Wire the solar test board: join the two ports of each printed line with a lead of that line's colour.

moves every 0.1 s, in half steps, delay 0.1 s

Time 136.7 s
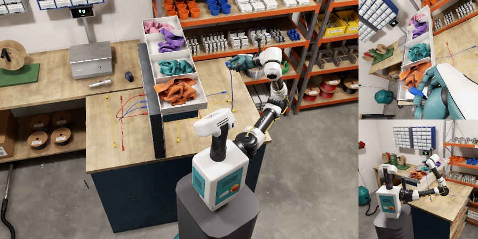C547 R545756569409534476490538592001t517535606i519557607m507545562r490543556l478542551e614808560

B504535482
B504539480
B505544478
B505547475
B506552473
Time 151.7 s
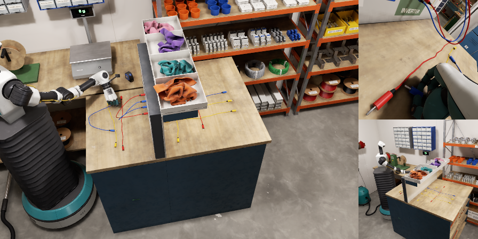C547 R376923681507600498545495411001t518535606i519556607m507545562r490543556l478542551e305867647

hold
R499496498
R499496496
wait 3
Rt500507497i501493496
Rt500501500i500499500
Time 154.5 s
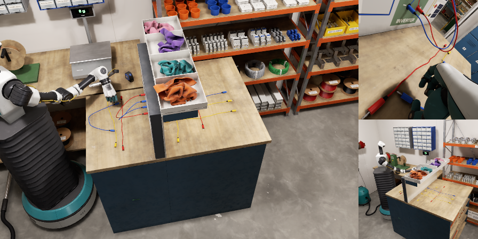C547 R376913680507600498546495411015t517526606i517568608m506543574r490540566l479539560e305867647

R500496500503480514500t501504499i501496498m500500499r500500499l500500499
R501496497504466524500t501504500i501495500m499500500r500500501l500499500
R502496499506456530500t500504499i500496499m500500499r500500499l500500499
R504496499508450529500t500501501i500498501m500500501r500500501l500500501
R502496499510446526500t500502499i500497499m500501500r500500499l500501500
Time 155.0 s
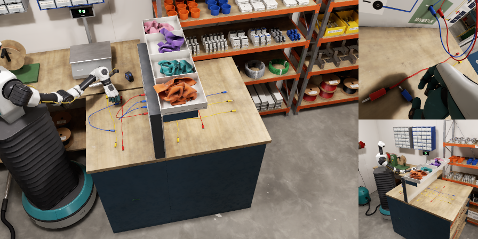C547 R376913681489599501567508426008t517530606i518564607m506543573r490540566l479539559e306869644

R503496501508444523500t500500501i500500501m500500501r500500501l500500501
R501496502509444520500t501503499i501495499m500500499r500500499l500500499
R501496502510442516500t500499501i500501501m500500501r500500501l501500500
R501496502509442514500
R501496502508442510500l500500501
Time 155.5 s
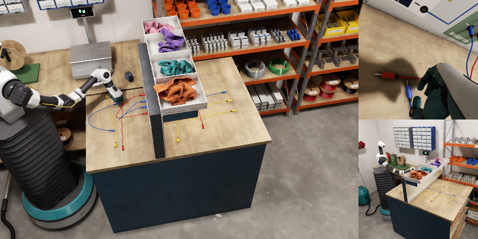C547 R377912681471596498591527469006t518532606i518562607m506543574r490540566l479539559e308873638

R499494503509442507500
R499494503510442503500
R499494503510440498500
R497494503509440497500
R496494501509440495500
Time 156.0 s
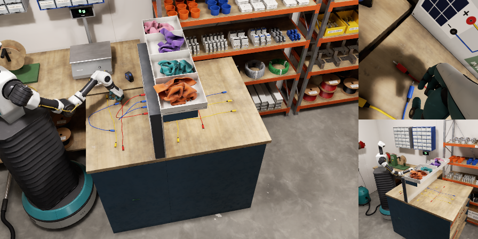C547 R377912681470595490593532517008t518531606i518563608m506544575r490540567l479539560e309877632

R496494501509442490500
R496496501510442486500
R496496501509442484500
R496494499508444482500
R494494500508444480500
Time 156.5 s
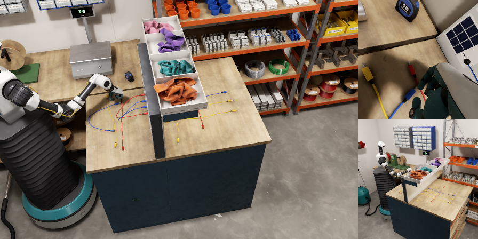C547 R377912682488598485570519569008t518531606i518563608m506544575r490540567l479539560e308881624

R494496500508446476500
R494496500509446473500
R493496498509448471500
R495496498508450469500
R495500498507450468500
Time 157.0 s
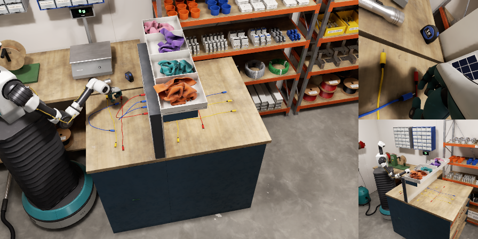C547 R378911682517598493532501595008t518531606i518563608m506544575r490540567l479539560e306886615

R493500498509452465500
R492500496508452463500
R492500496509454461500
R494502496508456459500
R494504496510458456500
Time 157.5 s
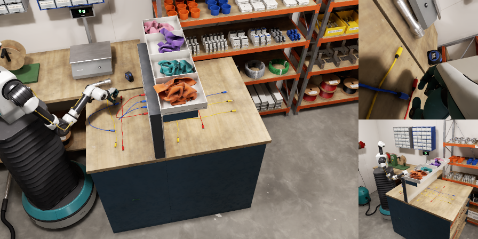C547 R378911682545589512492491599008t518531606i518563608m506544575r490540567l479539560e303890603

R496504495510462456500
R496504495509470465500
R497502497506480475500
R498500501502490487500
R498498501501496496500
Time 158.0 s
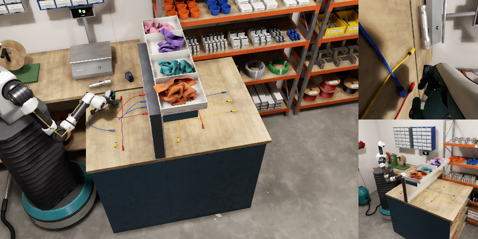C547 R378912682565568535459493591008t518531606i518563608m506544575r490540567l479539560e301891591

hold
hold
R498506501
R499516503
R497524503499502503500
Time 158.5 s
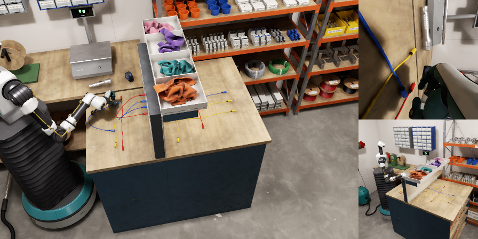C547 R378913682565567536458493590008t518531606i518563608m506544575r490540567l479539560e301891590

R499524503499502503500
R499526503
R498526501
R498522501498500501500
R498514501
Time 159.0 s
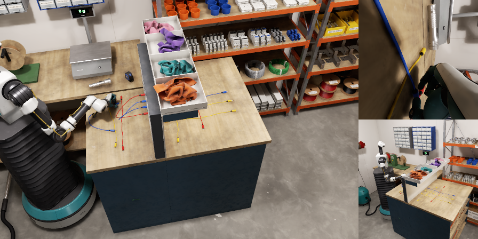C547 R378921682564568534459493591008t518531606i518563608m506544575r490540567l479539560e300891592

R498504501500500500500
hold
hold
Rt501504501i500495500
hold
Ri500495500
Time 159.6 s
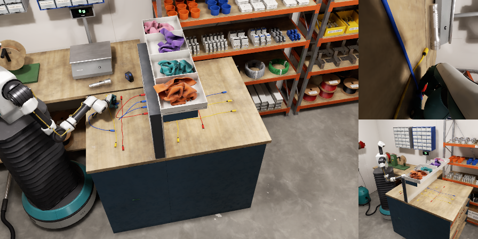C547 R378922682564569534459493591007t516531606i518563608m506544575r490540567l479539560e300891592

Rt502503500i501495500
Rt502502498i501495497m500500499r500500499l500500499
R498502501t503512492i503487491m500500497r500500497l500500497
Rt504521486i505479484l501500497
Rt504524484i505478483m500500497r500500497
R495502498t504525484i505476483m500500497r500500497l501501497
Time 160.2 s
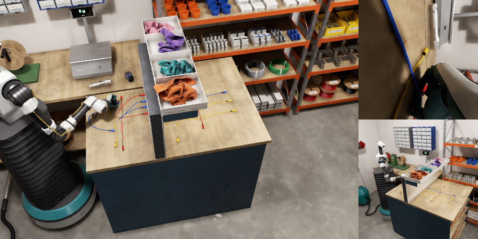C547 R378922682564568534459493591001t517535605i519558607m506544572r490540564l479539558e300891592

R490500495m500500497r500500497
R483496494i506476482m500500497r500500497
R475494490t505525482i506476481m500500497r500500497l500500498
R472490489t504524483i505477482m500500497l500500498
R483490494t503520487i504481486m500500497r500501497l500500498
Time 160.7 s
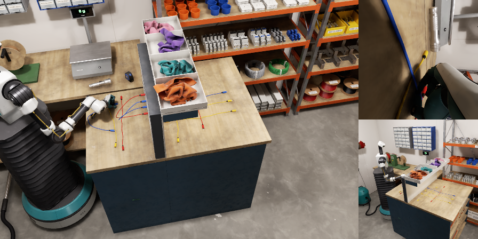C547 R375922681564569534459493591001t517535607i518558609m506544568r490540560l479540554e297892590

R493492498t502516490i503484489m500500497r500501497l500501498
Rt501511493i502488492m500500497l500501498
Rm500501498r499501498
Rl500501499
hold
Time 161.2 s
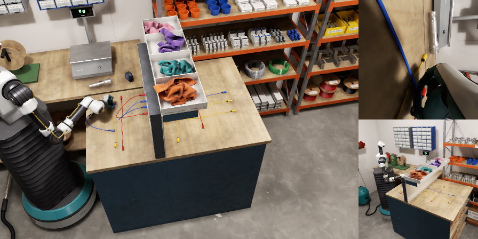C547 R373921680564569534459493591001t517535606i519558608m506544563r491541556l479541551e296892589

Rt502512494r500502500
hold
R498492501
R498482501
R508464505500502500500
R527444509497504499500
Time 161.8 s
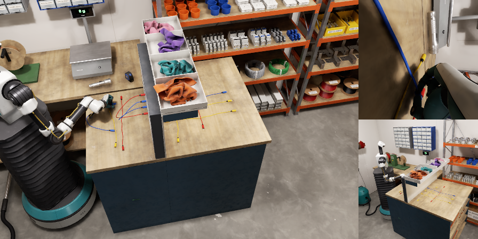C547 R373920680564569534459493591002t517534606i519558608m506545563r490543556l478542551e296892589

R553442517496510499500
R581460524495516498500
R598478528493518498500
R606484528493520498500t502513493i502487492
R606484523495520498500t502516491i503485490
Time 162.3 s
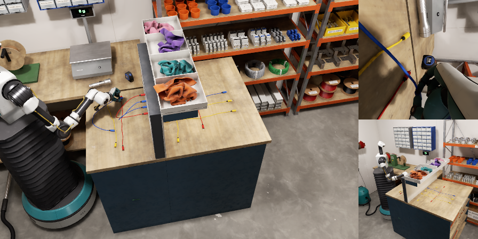C547 R390909684568569525468497595002t517534606i519558608m506545563r490543556l478542551e307888600

R607482519497518499500t502518489i503482488
R592482513497514499500t503521487i505480486
R569488509497510499500t503523484i505478483
R540494505t504525482i506477481
R515494501
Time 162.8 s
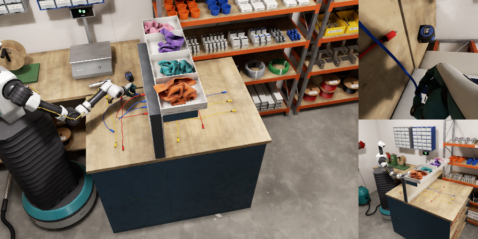C547 R415906689570570513482500598002t517534606i518558608m506545563r490543556l478542551e322877615

Rt503524484i505478483
Rt502520487i504481486m500501499r500501499
Rt501516490i504485489m500501498r500501498l500501499
R496498501t500512493i502488492
R496498501500502500500r499500500
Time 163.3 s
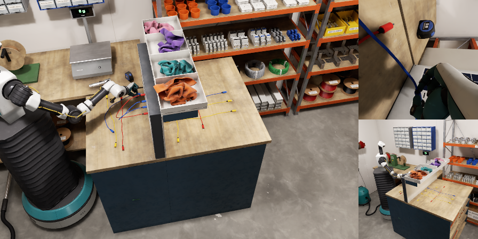C547 R417906689571569513482500598002t518534607i518558608m506545562r490544555l478542550e323875616

R498496501500500500500m500500501l500499501
R502496499500496500500
R506496500501490502500
R507496502501488502500
R507494502501488502500
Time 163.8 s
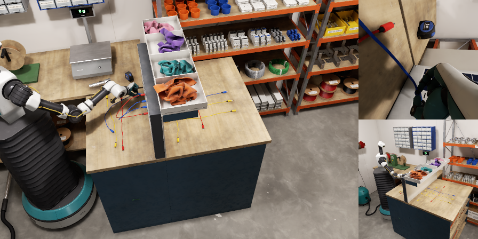C547 R418906689570570515480500598002t517534606i518558608m506546562r489543555l477542551e325874616

R504496501
R503494501
R504496501
R507496502
hold
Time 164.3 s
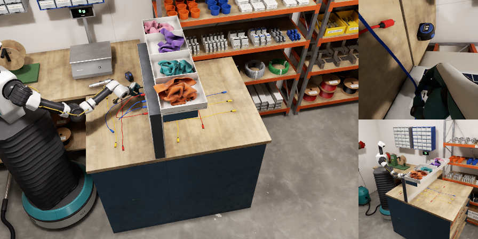C547 R420906690568571519474499597002t517534606i518558608m506546562r489543555l477542551e328871616

R500496500
Rt501515492i503486491l501500500
Rt501512493i503488492
Rt501513493i503487492
R498494501500502500500t501512493i503488492
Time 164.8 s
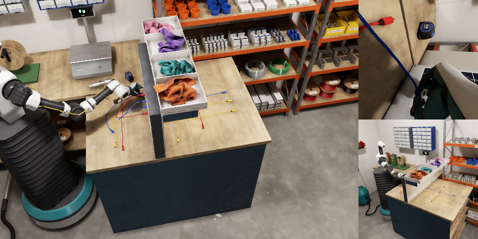C547 R421906690568571518474499597002t517534606i518558608m506546562r489543555l478542551e328871617

R501494502498504501500
R503496501
R503496501500502500500t500512494
R504496501t500515492i503486491
R507496502t501517490i504483489
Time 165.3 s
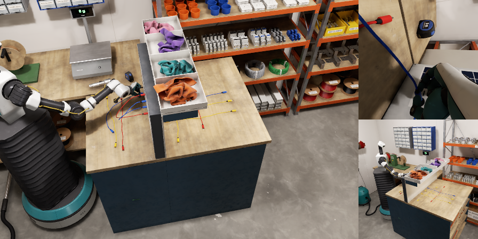C547 R422906690568571517476500597002t518534606i519558608m506546562r489543555l478542551e328870618

Rt501520488i504481487
Rt502522486i505479485
Rt502524483i505477482
Rt502525482i505477481
hold
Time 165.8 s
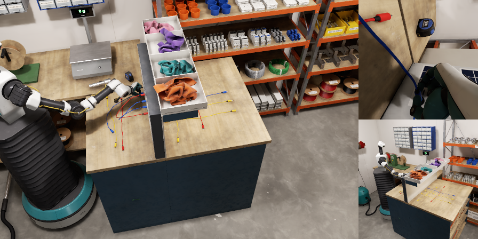C547 R423906690568571517477500597002t518534606i519557608m506546562r489543555l478542551e329869619

Rt501520488i503481487
R497496499t500507496i501493496
R497496499499500496500t500498500i500501500
R493498498496500482500t500496501i499503500
R489500498492498467500t500494502i499505500
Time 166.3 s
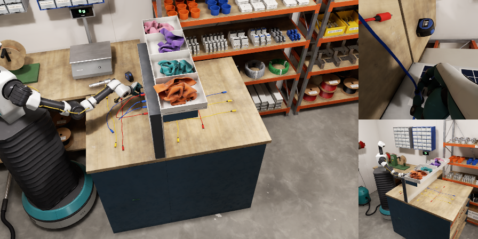C547 R423906690569570516477500597002t518534606i519558608m506546562r489543555l478542551e329870618

R484502497491498458500t500494500i499507500m500499505r500498504l501498504
R487500498491498457500t500498499i499505499m500499506r501496505l500499503
R487500498491500458500i500502500m500498508r500499505l501498506
R487500500491500458500t500502500m500499507r500500503l500499503
R487502498491500457500i500499500r500500502l500500503
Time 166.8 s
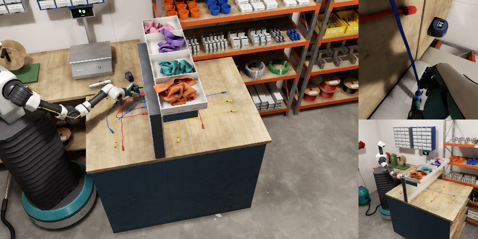C547 R421905689589544513478515596011t518528606i518565608m506544568r490540560l478540554e319878616

R487502500492498460500m500500503r500500502l500500502
R491500499495498474500m500500502r500500502
Rr500500502
Rr500500502l501500501
Rr500500502l501500501
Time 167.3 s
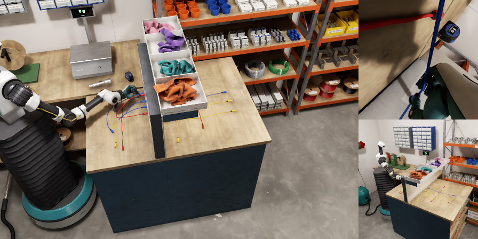C547 R420905689597520512483525595009t518530607i518564608m506543574r490541563l478540558e312882616

Rt499505500i500495500r500500502l501499501
R496496501t500505500
Ri501495500
Ri500495500
Rt500501500i501495500
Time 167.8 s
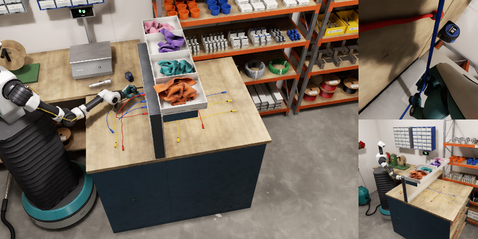C547 R420906689597520512483525595002t518534607i518559608m506543574r490541566l479539559e312882616

Rt500501500i501495500
Rt500502500i501495500
Rt500503500i500498500
Rt500504497i500496497m500500499r500500499
Rt501509494i502491494m500500497r500500497l500501498
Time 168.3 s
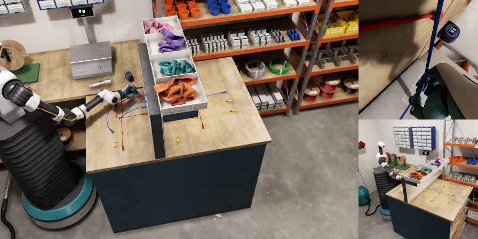C547 R419906689597520512483525595000t518535607i519555609m506543574r490541566l479539559e312882616

Rt502513492i503486491l501500497
Rm500500497r500500497l501500497
Ri500487492m500500497r500500497l501501498
Rm500500497l500500498
Rm500500497r500500497l500500498
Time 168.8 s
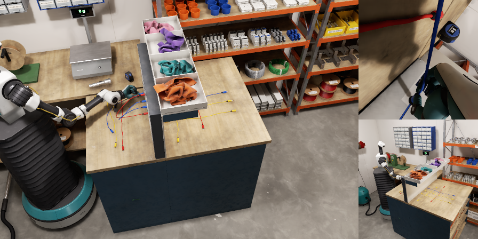C547 R419906689597520512483525595000t517536607i519554608m506543569r490541561l479540556e312882616

Rm500500497l500500498
hold
R500494500m500500497r500501497l500501498
R501494502
R507492502
R515492501m500501498r500501499l500501499
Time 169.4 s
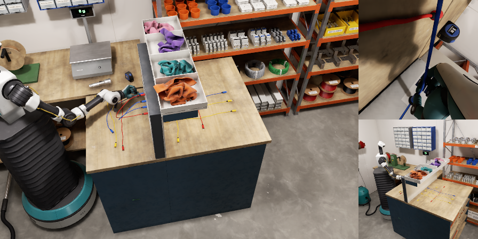C547 R419905689597520512483525595000t518536607i520554608m506544565r490541557l479540552e312882616

R522490501
R526490501
R531490504t501514493r499501499l500501499
R531494504
R534492500
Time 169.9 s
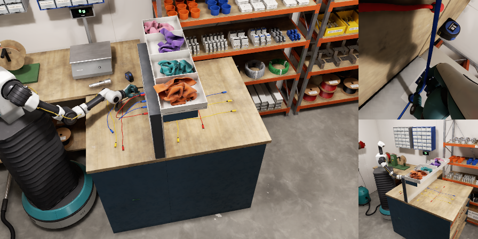C547 R422905690597521512483525595000t518535605i520555607m506545563r490542556l478541551e315880618

R539492503
R539492503
hold
hold
R517494500t500511497i501488496m500500501r500500501l500499501
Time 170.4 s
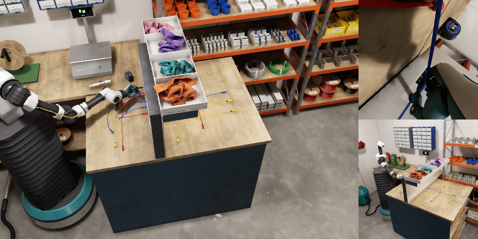C547 R422905690597521512482525595000t518536603i520556606m506545563r489543556l478542551e316879619

R501496497t500505500i500495499m500499505r500500503l501498503
R499498498t499497502i499504501m500500506r501498508l501499505
R501498497t499494502i498508501m500498508r500499506l501499505
R496490499499502503500t499493502i498509501m500500507r500499503l500499503
R485478499500504506500t500493503i498509502r500500502l500500502
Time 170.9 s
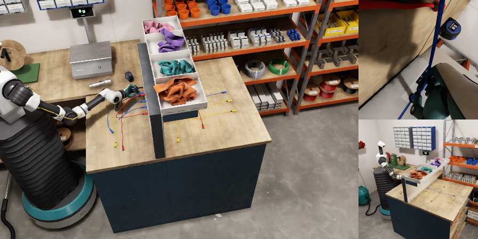C547 R422905690597520512483525595000t518535604i519557606m506544569r490541562l478540555e314881617

R459458492503510514500t500498501r500500502l500500502
R435446475504514522500t500501500i499500500r500500502
R424440449505520526500i500498500r500500502
R422446426505524526500l501500501
R429458409506526523500r500499501
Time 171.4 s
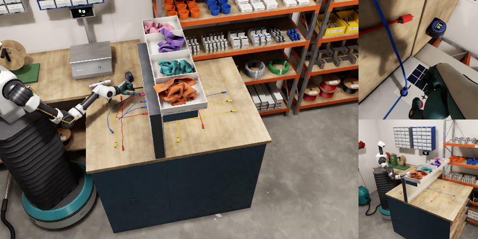C547 R411895684594534503489521597009t518530607i517565608m506544574r490541565l478540558e308886612

R440468399508528523500
R448476391508530521500l500499501
R453484389509532520500
R457494388511536519500
R458502392512540517500
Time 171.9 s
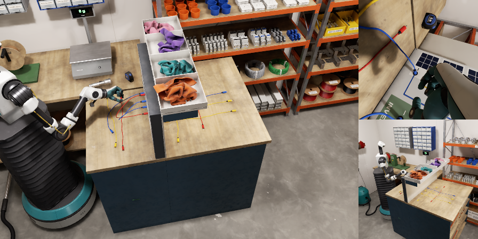C547 R395889657584552484510513599008t517531606i518564608m506544574r490540566l479539560e303890592

R456510401516544515500
R454514415520546514500
R466510447518540508500
R481502477513530506500
R492498496506516504500
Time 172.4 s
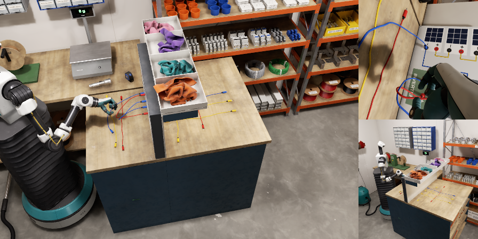C547 R385892633567566466544502590008t517531606i518564608m506544574r490540566l478539560e299889571

hold
hold
hold
hold
hold
